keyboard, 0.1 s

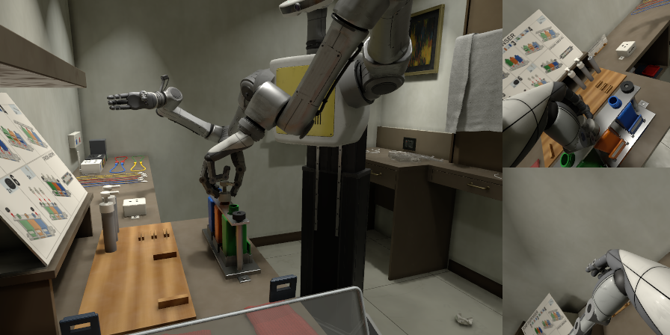R -445 -14 1214, -1 3 -100, -100 9 1, 104, tips 9 -10 133, 25 112 135, 7 113 135, -11 113 131. L -65 209 762, 1 100 0, 100 -1 2, 22, tips 15 -31 134, 25 -69 135, 7 -70 135, -11 -43 69. Base. Camera 361, 0 20 98, 100 1 0

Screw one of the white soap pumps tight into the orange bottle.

L> r1 e12 x16 thumb 0 -2 0 index 0 2 0 middle 0 2 0 ring 0 0 -2
